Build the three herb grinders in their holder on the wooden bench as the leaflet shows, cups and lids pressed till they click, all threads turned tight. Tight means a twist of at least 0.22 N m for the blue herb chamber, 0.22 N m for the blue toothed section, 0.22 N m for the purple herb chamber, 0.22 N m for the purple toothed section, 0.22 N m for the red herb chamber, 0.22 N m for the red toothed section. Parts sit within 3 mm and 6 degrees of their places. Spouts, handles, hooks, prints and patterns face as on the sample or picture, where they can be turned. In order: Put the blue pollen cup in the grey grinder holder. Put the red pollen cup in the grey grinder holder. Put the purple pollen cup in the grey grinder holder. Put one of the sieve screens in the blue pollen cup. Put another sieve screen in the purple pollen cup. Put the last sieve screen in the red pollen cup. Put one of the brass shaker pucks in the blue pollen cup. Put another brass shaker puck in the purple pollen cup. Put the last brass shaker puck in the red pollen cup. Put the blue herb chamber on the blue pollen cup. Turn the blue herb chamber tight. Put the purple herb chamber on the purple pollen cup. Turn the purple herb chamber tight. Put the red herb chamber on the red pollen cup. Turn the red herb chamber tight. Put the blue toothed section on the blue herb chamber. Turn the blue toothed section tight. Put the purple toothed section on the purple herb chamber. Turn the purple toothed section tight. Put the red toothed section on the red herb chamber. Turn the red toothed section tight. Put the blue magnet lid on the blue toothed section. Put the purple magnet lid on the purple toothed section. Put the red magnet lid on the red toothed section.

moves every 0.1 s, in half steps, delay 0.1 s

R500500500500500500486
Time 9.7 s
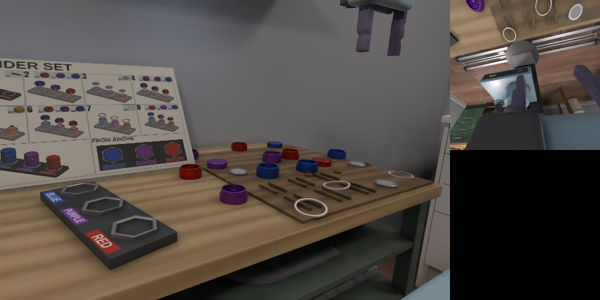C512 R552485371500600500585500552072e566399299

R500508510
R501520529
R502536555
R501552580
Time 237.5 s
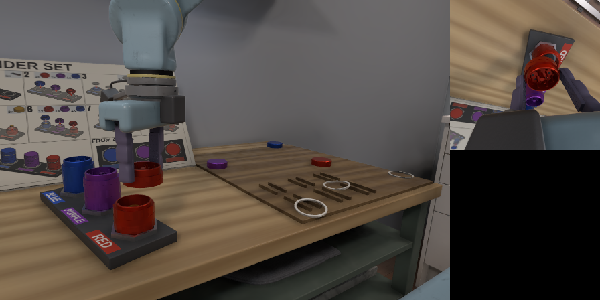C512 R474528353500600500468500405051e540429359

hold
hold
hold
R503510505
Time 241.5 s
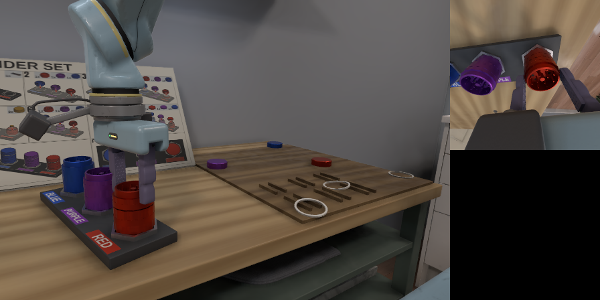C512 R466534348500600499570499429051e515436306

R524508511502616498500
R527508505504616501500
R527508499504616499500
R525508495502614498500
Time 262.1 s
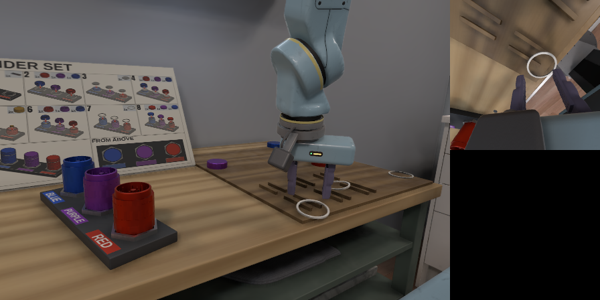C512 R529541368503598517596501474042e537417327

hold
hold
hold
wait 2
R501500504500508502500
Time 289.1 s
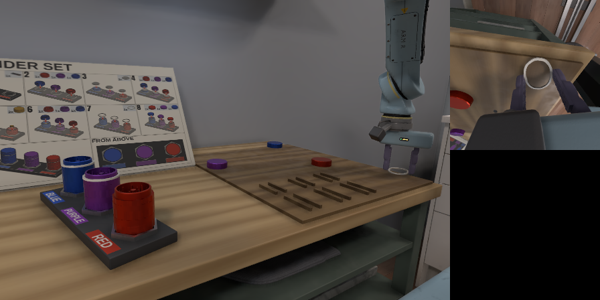C512 R600545428500600500579500439041e574433383

R500480500
hold
R502500500
hold
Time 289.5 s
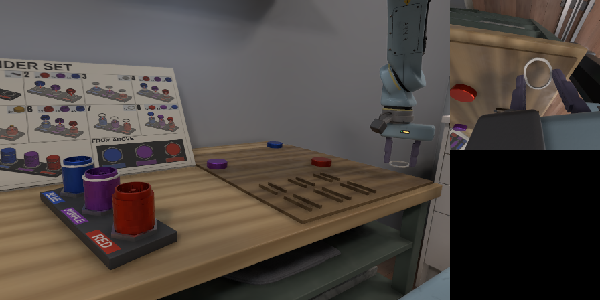C512 R600542428500600500579500439041e574431381

R498496500
R491480496
R478466488e477480471
R445470467
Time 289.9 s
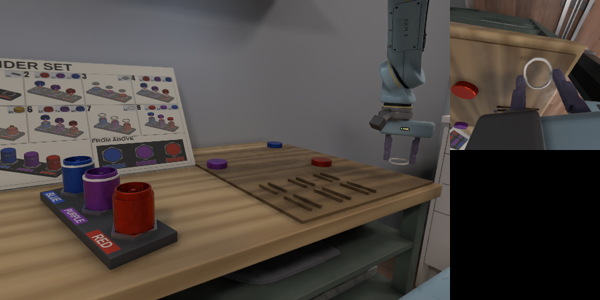C512 R599539428500600500579500439041e573430380

R410482450
R393488441
R392490436
R392490436
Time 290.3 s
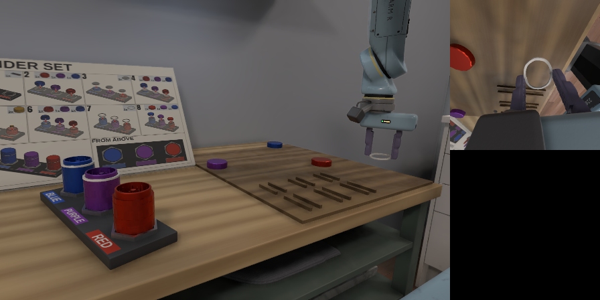C512 R580535416500600500579500439041e563424369

R390490436
R388492435
R392492438
R392492438
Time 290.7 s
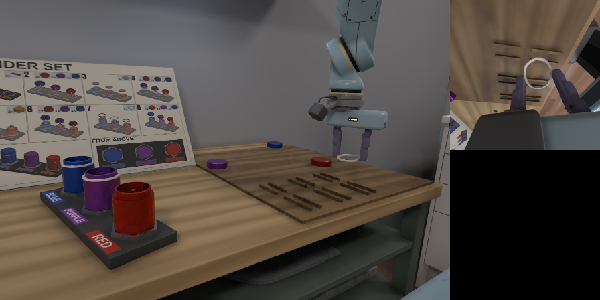C512 R556533402500600500579500439041e551419354

R392490438
R390490436e451500427
R390492436
R390492438
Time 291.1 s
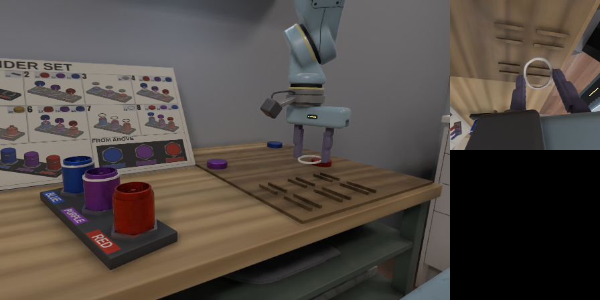C512 R533531388500600500579500439041e541418338

R390492438
R392492438
R392492438
R390492436
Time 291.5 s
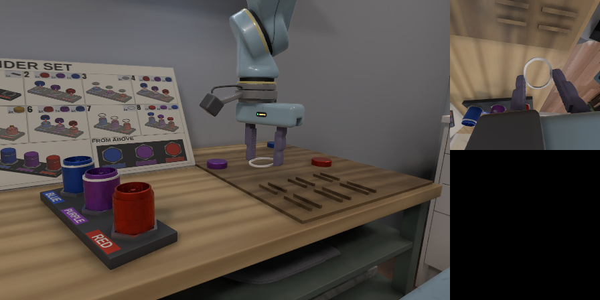C512 R509529374500600500579500439041e532420324

R392492436
R392492438
R390492438
R396494439
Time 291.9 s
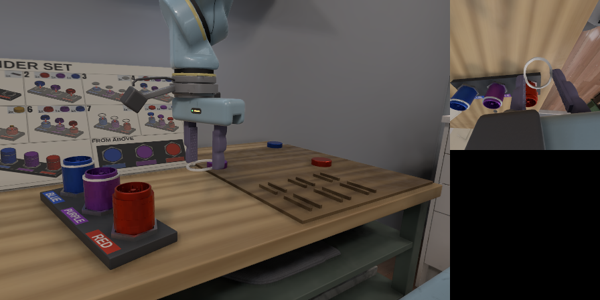C512 R486527360500600500579500438041e525425311

R403494442e468536457
R423494456
R447496469
R474498487
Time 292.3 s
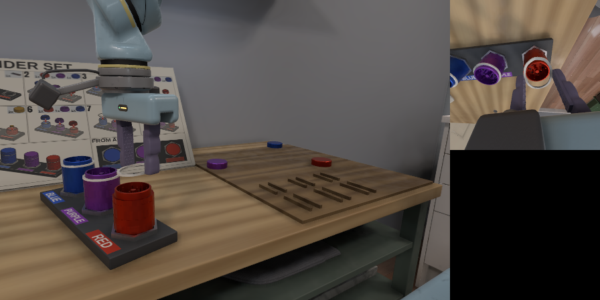C512 R467525348500600500579500438041e518432303

hold
hold
hold
hold
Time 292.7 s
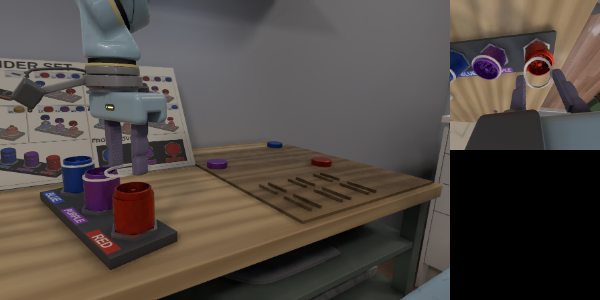C512 R465525347500600500579500439041e517434302

R502512500
R502524500
R502526500
R502518500
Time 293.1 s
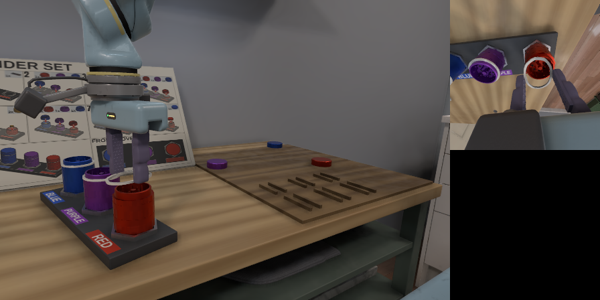C512 R465529347500600500579500439041e516435302

R502510500
R500504500500500500515
R500500500
hold
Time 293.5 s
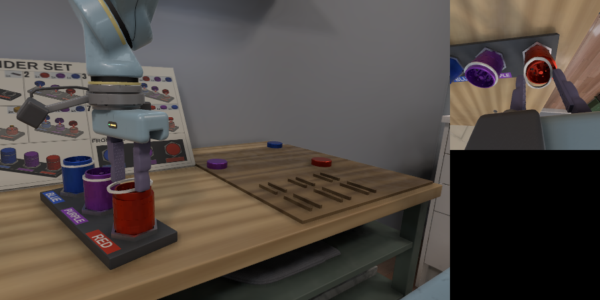C512 R465530347500600500579500439045e515436302

hold
hold
hold
hold
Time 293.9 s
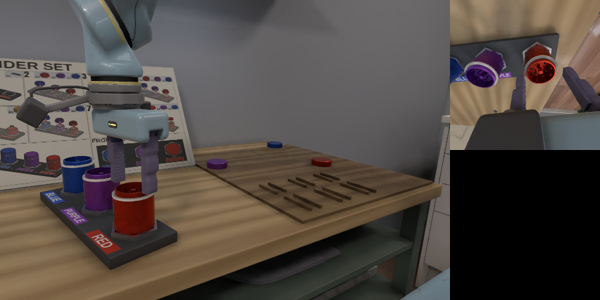C512 R465530347500600500579500439056e515436302

R504482511500498500505
R512468525502494502500
R528478556504486503500
R542496588504478503500
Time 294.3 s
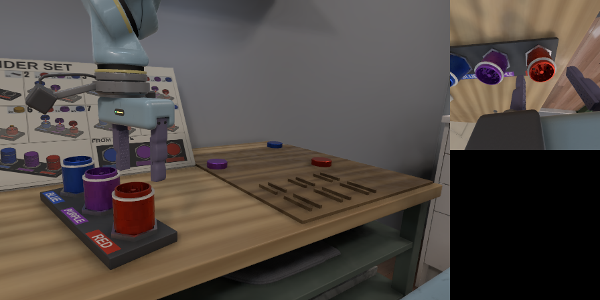C512 R467526351499600501581501441061e517433304

R549506605504474503500
R552508608506472503500
R552508608506472501500
R553508606506472501500
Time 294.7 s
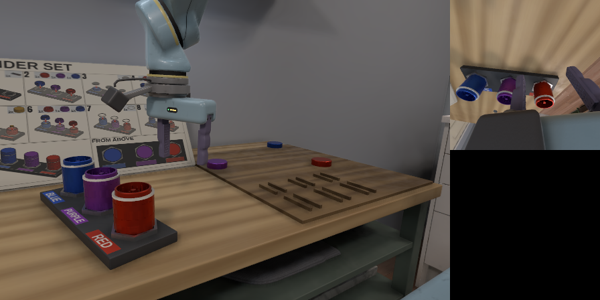C512 R478527374496600504591505459061e520431318

R555508606506472501500
R554508608506472501500
R552510608508474502500e520510575
R553510604508474502500e522512574
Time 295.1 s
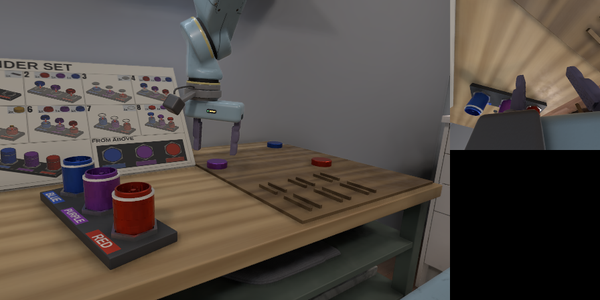C512 R489529397494600507598507479061e524431336

R555510606506472501500e527514579
R555508606506474501500
R557510607508474502500
R555510604508472502500
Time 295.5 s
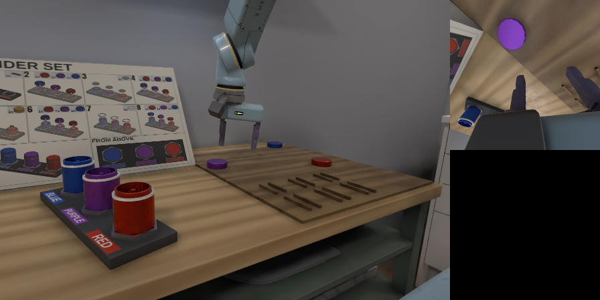C512 R500531421492599511600508500061e530434353

R557510607508472502500
R556510609508474500500
R559510607508474500500
R557510607508474500500
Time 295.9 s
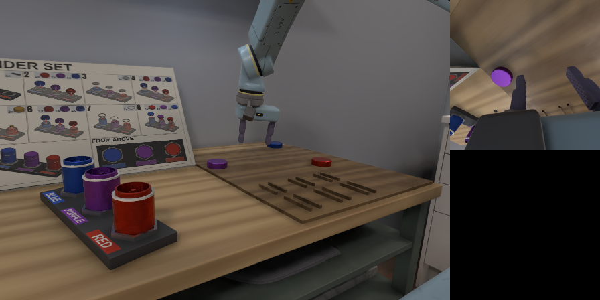C512 R512533444489598514598508521061e539440370

R558512609510474500500
R557512607510472500500
R559512607508472500500
R557510605508474500500
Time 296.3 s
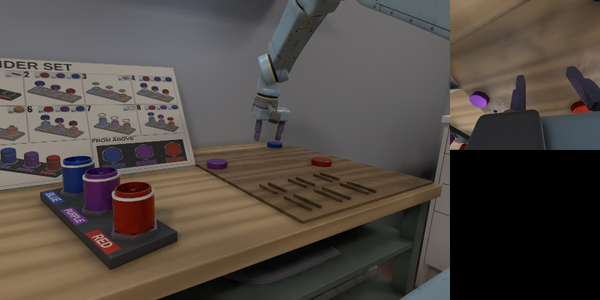C512 R525536468486597518591505541061e550450386

R552510598508478500500
R546510588508480500500
R539510573508482500500
R530506557506486499500
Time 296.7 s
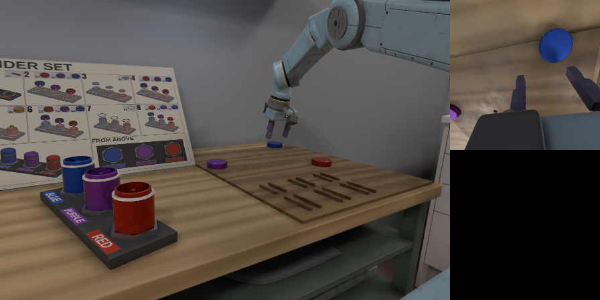C512 R536538488484597521583502556061e562468400

R518502534504492499500
hold
hold
hold
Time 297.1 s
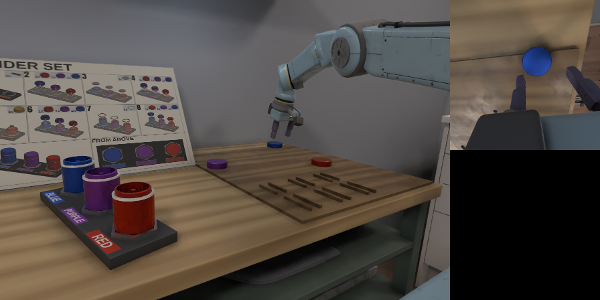C512 R539539494484596522579500561061e567480405

hold
hold
R491510502
R486520508
R488524508
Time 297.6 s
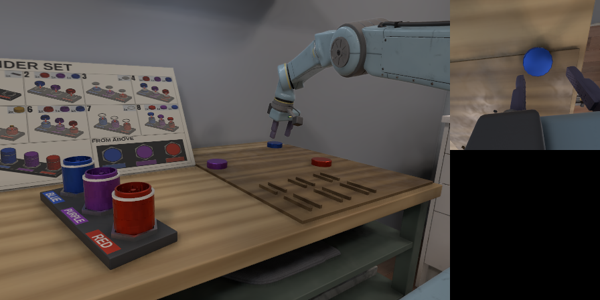C512 R538539495484596522580500561061e566481405

R495522507
R497522507
R499522506
R500512502
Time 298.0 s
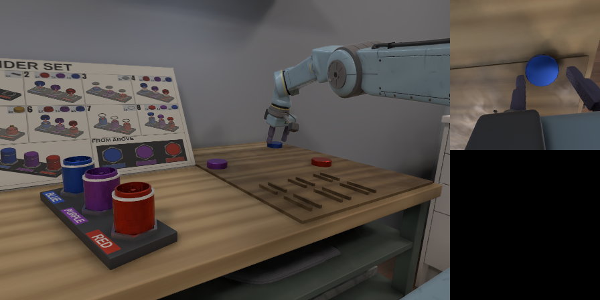C512 R536544496484596522580500561061e567492407

R500502502500500502460
R500500502500500500460
R504502501500500500460
R502498500500500500460e504508501
